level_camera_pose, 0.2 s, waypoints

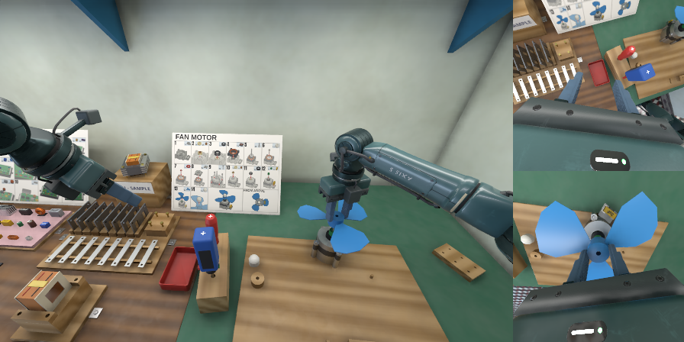R 219 414 427, 3 100 0, 96 -3 26, 36. L -267 274 341, 28 86 43, 84 0 -55, 56. Base. Camera 586, 0 54 84, 100 0 0
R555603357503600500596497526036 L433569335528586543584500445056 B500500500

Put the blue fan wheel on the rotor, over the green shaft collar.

R555604357501600503596498527031 L433569335528586543584500446056 B499500500
